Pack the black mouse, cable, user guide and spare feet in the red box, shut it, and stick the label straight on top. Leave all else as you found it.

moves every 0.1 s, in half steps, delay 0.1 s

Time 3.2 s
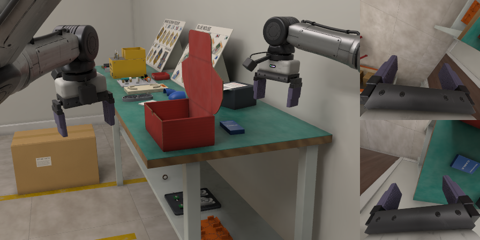C517 R564569520494600500432496574094e617530456 L451567466502600508585494552094e435522382

hold
R500496500 L500496500
R500484500e500484500 L500484500e500484500
R500470500e500468500 L500470500e500468500
R498458501e500458500 L498458501e500458500
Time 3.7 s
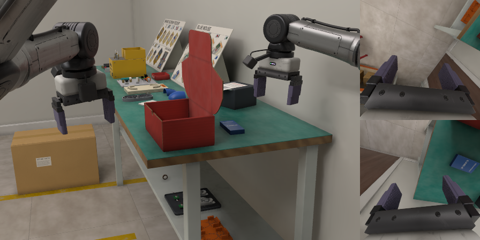C517 R564566520494600500432496573094e617529456 L451565466502600508585494552094e435520382

R500450500e501458502 L500450500e498456501
R500450500e501458502 L500448500e498456501
R500456500e500460500 L500456500e500458500
R500462500e500460500 L500462500e500460500
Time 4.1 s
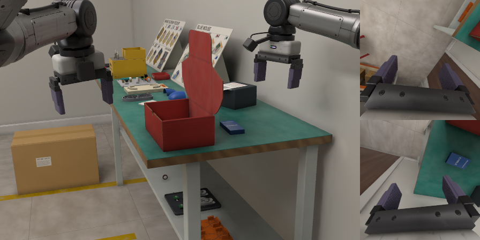C517 R564555520494600500432496573094e617518456 L451553466502600508585494552094e435509382

R500460500e500460500 L500460500e500460500
R500460500e500460500 L500460500e500460500
R500462500e500460500 L501462502e500460500
R500462500e500460500 L500464500e500460500
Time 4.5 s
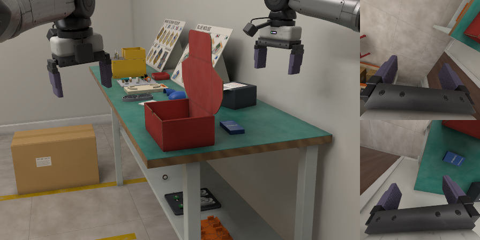C517 R564546520494600500432496573094e617509456 L451544466502600508585494552094e435500382

R500462500e500460500 L500462500e502462499
R500468500e499462498 L500468500e503464500
R500482500e498472497 L500480500e504472499
hold
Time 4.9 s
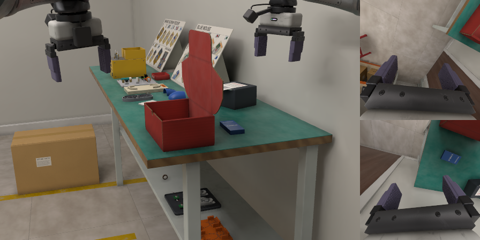C517 R564540520494600500432496573094e617502456 L451538466502600508585494552094e435493382

hold
L500500500
hold
hold
L512502480503504500500
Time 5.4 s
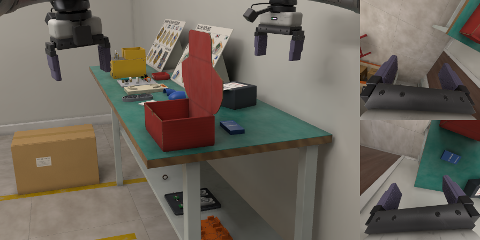C517 R564540520494600500432496573094e617501456 L451538466502600508585494552094e436492382

L523506459507506502500
R500500497 L535512437511510504500
L542514424512512503500
L549514416514514502500
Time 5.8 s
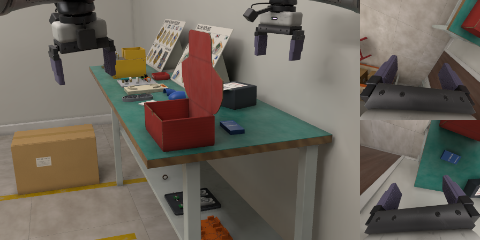C517 R564539520494600500432496573094e617501456 L457539456500599514588493546094e433492369

L549514413515516503500
L549516413514516504500e493490417
L550516415514514504500e498490420
L550516415515514503500e498484423
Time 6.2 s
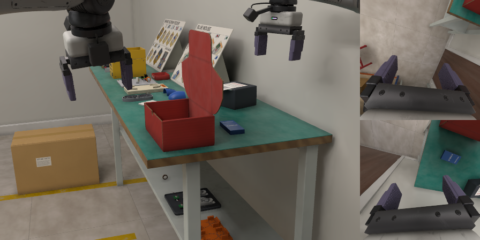C517 R564539520494600500432496573094e617501456 L468543437500597525593491535094e431490351

L549516413515516503500e500480426
L549514413515516503500
L550514415517514505500
L550516415517514505500
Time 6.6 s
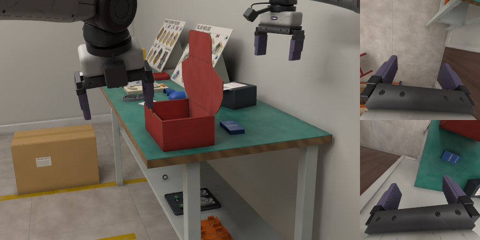C517 R564539520494600500432496573094e617501456 L478546419500593537597491523094e432485335

L552516414515516503500
L550514412514516504500
L549514413514514504500e527484431
L550514415515514503500
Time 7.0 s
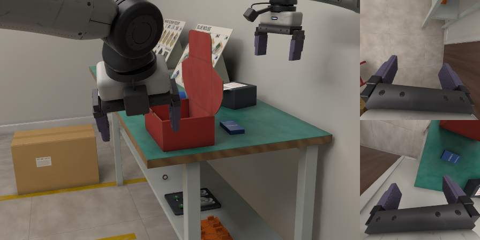C517 R564539520494600500432496573094e617501456 L490549399502588547599493511094e436481320

L550514415517514505500
L550514415517516505500
L552516414515516503500
L550514415514514504500
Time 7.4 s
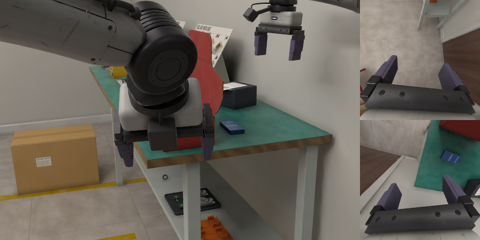C517 R564539520494600500432496573094e617501456 L501552381505582557600495498094e443477306

L547512417514514504500
L542512427514512504500
L534510440511510504500e527488469
L526506459507508502500e510496490
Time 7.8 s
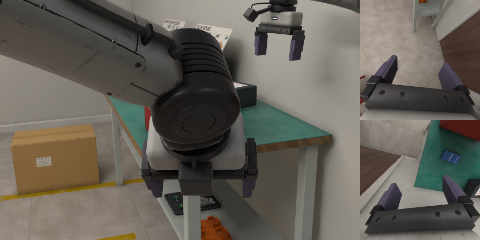C517 R564539520494600500432496573094e617501456 L511555363508576564599499489094e452473296

L514504476506504501500
L505502491503502500500
L503500495e495502504
L500500500
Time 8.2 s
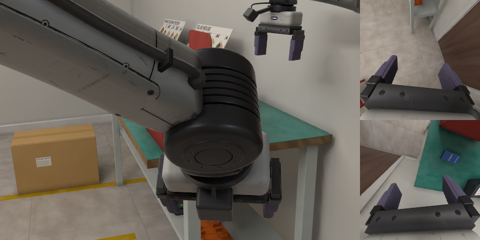C517 R564539520494600500432496573094e617501456 L514556358510574566599500485094e452473296

hold
hold
hold
hold
R500502497502496499500
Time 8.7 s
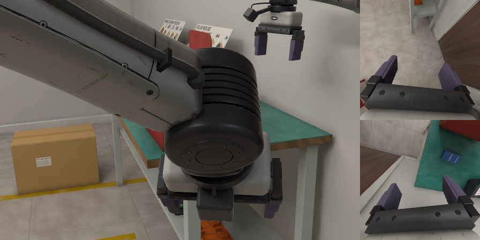C517 R564539520494600500432496573094e617501456 L514556359510574566599500485094e452473296

R501508494502490496500
R501514489501482494500
R500520484501476492500e497508490
R500524477504470489500e494514482
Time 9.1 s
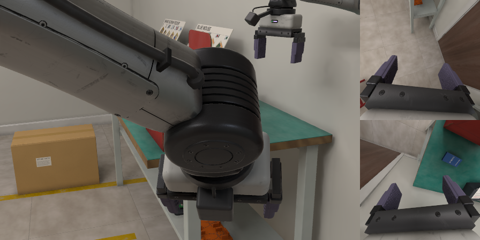C517 R564542518498600501423498564094e617502455 L514556359510574566599500485094e452473296

R499528473504462486500e497516480
R501532469502454483500e498516481
R500536464501448482500e498516478
R499536460501444482500e500518474
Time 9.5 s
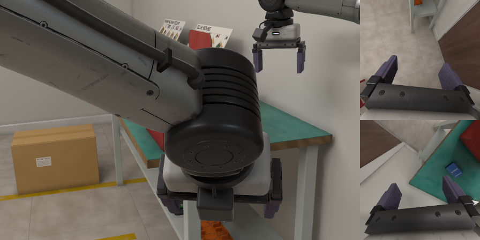C517 R564549511509599504407507535094e617505450 L514556359510574566599500485094e452473296

R500538454501438479500e499520470
R500538452499432476500e498520468
R498538448496430475500e498520468
R495538445495426474500e498522466
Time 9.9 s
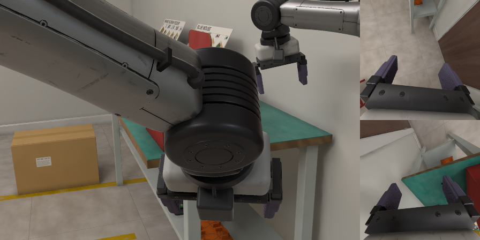C517 R564557501522597511404524486094e617510444 L514556359510574566599500485094e452473296

R495536442493422472500e499522463
R493534439492422471500e499520460
R493530437489422470500e498520458
R489526435488420469500e499520457
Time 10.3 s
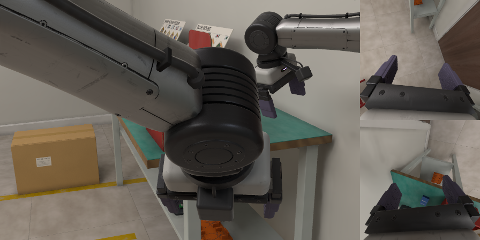C517 R563565487533592523436539434094e617514435 L514556359510574566599500485094e452473296

R489524435487420467500e501518459
R489522435487424467500e501516459
R488516433487426467500e499516457
R485512433487428467500e501514459
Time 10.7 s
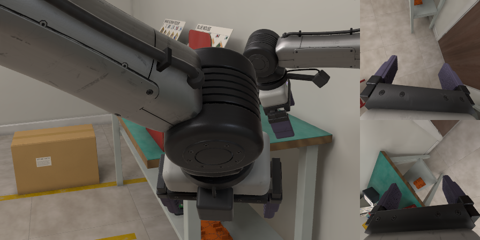C517 R560569475538586534487541410094e617517428 L514556359510574566599500485094e452473296

R485510436487432467500e499512460
R485508438487436467500e500512462
R484504441488440469500e502510463
R487500444489444473500e503508465
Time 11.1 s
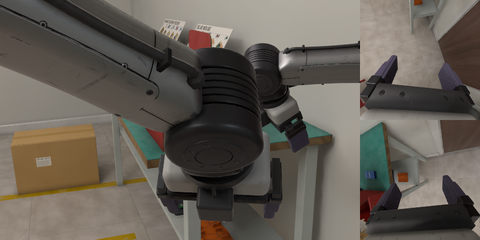C517 R557571459538580547548527416094e617521417 L514556359510574566599500485094e452473296

R488500449490450475500e504506466
R489500453491456476500e502506470
R488496459494462479500e500504474
R490496462495466481500e500504477
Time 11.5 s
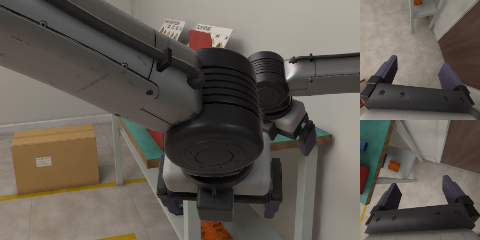C517 R554570448534576555577510437094e618522411 L514556359510574566599500485094e452473296

R492496468495472484500e501504482
R494498477496480488500e500502484
R495498484499486493500e500500490
R495498491499492496500e501500494
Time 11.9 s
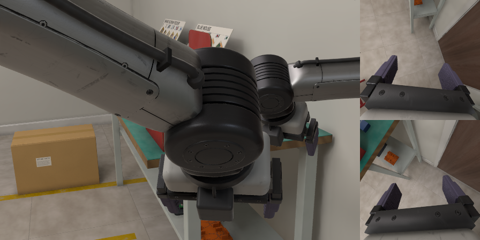C517 R553570443532575558587501451094e618522407 L514556359510574566599500485094e452473296

R500500497500496497500
R500500500
hold
hold
hold
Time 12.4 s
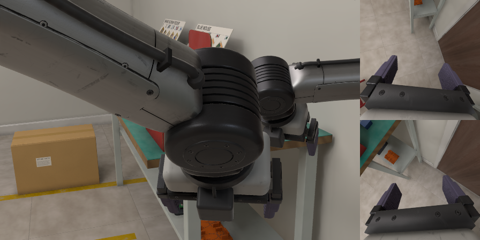C517 R552570442532574559588500453094e618522407 L514556359510574566599500485094e452473296

B502500498
B505500493
B510500487
B514500482
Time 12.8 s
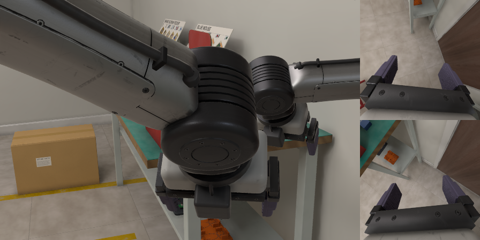C517 R553570444533574558587500451094e618522408 L513556361511574566599500483094e450473300

B519501476
B524502471
B528502466
B533502461
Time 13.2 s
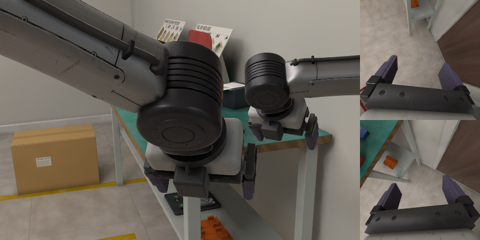C517 R556570454538574555583500444094e618522412 L509556375517574565597500475094e441473320

B537504456
B542507451
B546509447
B550511444
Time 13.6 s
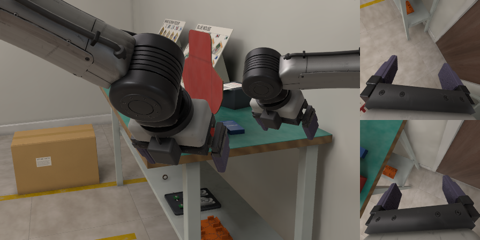C517 R562570471545574549573500432094e617522421 L503556400526574562592500461094e428473355

B554514440
B557518436
B559522434
B560526432
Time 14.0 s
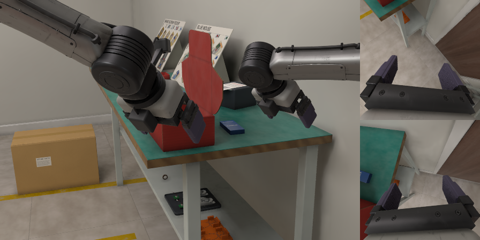C517 R568570493554574540559500419094e612522433 L497556434537574556583500444094e414473404

B562531430
B562535428
B561539427
B560542427
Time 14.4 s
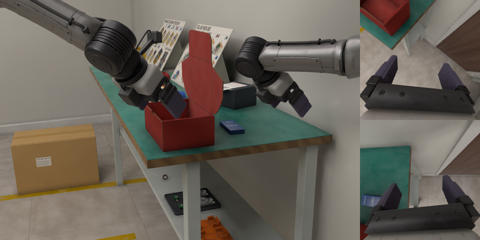C517 R573570513561574529543500410094e606522443 L492556468547574548571500429094e406473447

B557545427
B554549427
B550551428
B546552429
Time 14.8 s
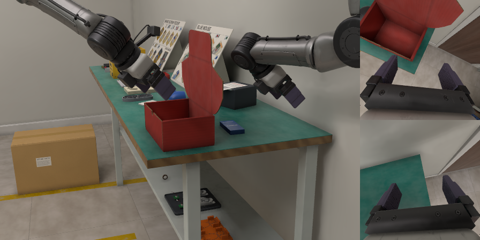C517 R577570536566574513519500402094e591522463 L488556513557574534551500414094e400473522

B541552430
B537552432
B533551436
B528550439
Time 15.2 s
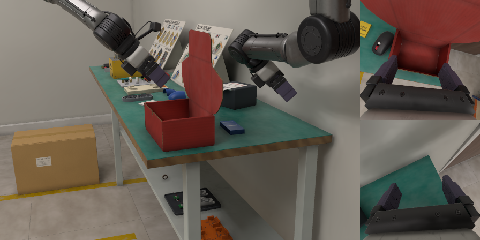C517 R579570552567574499498500400094e577522477 L486556548563574522532500405094e402473574

B523547442
B519544445
B516540449
B513537453
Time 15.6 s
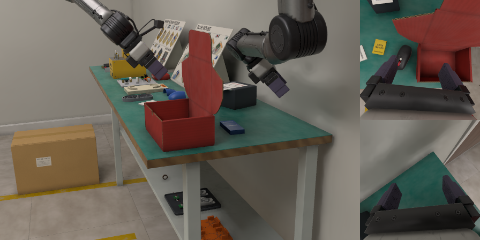C517 R578570561566574487481500402094e564522488 L487556573566574511516500401094e408473613

B509533457
B507529463
B506524468
B505520473
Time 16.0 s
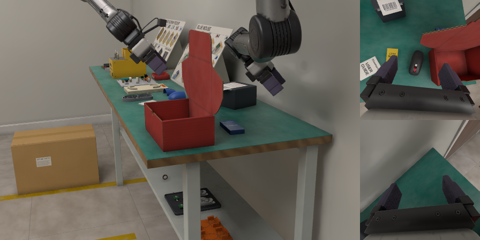C517 R577570566564574480470500405094e555522495 L488556588567574503504500400094e415473638

B503516478
B501512484
B501508490
hold
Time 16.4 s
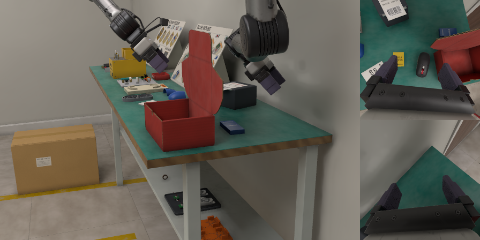C517 R576570567563574476465500406094e550522498 L488556594567574499499500400094e418473648

hold
hold
hold
hold
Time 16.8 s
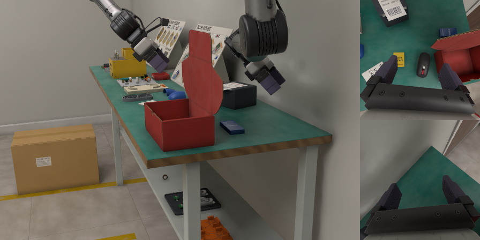C517 R577570567563574476465500406094e550522498 L488556594567574499499500400094e418473648

hold
hold
L508520494498500501488
L516542485497500502500
L524562476494500502500
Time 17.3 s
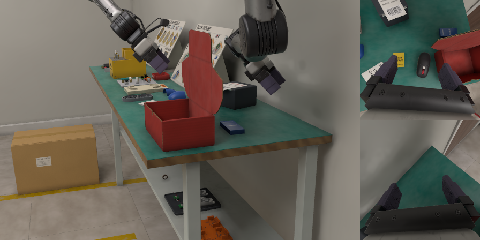C517 R576570568563574476465500406094e550522498 L489559594566575499499499400094e419477645

L527572473492500503500
L527570476494500505500
L522558480495500504500
L516540485497500502500
